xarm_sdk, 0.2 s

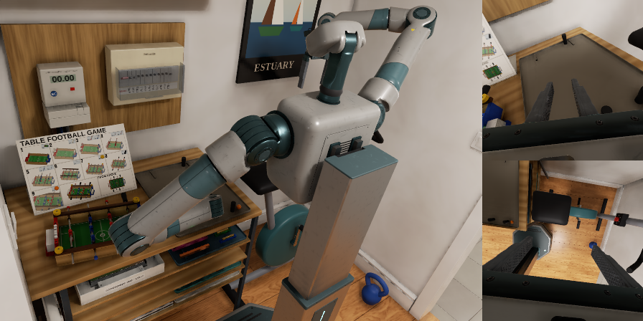R 461 -387 1377, 0 0 -100, 0 -100 0, 128. L 451 171 945, 84 -22 -49, -30 -95 -9, 39. Base. Camera -569 806 1903, 65 -54 -53, -57 -81 14
right.set_servo_cartesian([461.0, -387.3, 1376.5, -179.8, 0.1, 0.0])
right.set_gripper_position(850)
left.set_servo_cartesian([450.9, 171.2, 944.7, -169.3, -60.2, -26.9])
left.set_gripper_position(262)
base.move(0.0, 0.0, 0.0)

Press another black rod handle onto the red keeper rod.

right.set_servo_cartesian([461.1, -387.3, 1376.5, -179.9, 0.1, 0.0])
left.set_servo_cartesian([403.8, 124.2, 932.1, -175.5, -75.6, -28.2])
base.move(-0.1, 0.1, 0.0)
